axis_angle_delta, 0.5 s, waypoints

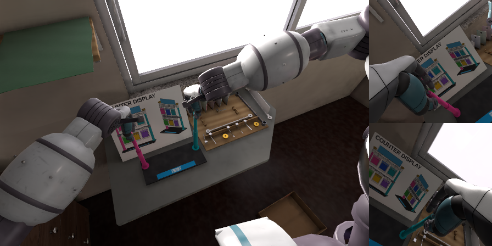R 652 157 291, 0 -3 -100, 98 19 0, 20, tips 21 38 153, 30 79 155, 5 79 155. L 608 428 290, -1 -1 -100, -100 -3 1, 23, tips 22 -35 153, 30 -79 154, 6 -78 154. Base. Camera 132 279 865, 63 -9 -77, -21 -98 -5

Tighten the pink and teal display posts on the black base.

right position: -0.1 -0.3 0.1; rotation: 0.02 0.02 1.00 43.8; gripper: 0.6; thumb: 0.0 0.8 0.0; index: 0.0 -0.9 0.0; middle: 0.0 -0.7 0.0
left position: 0.2 -0.1 0.1; rotation: 0.02 0.00 1.00 43.4; gripper: 1.2; thumb: -0.1 -0.7 0.0; index: 0.0 0.3 0.0; middle: 0.0 0.7 0.0
base: 0.0 0.0 0.0
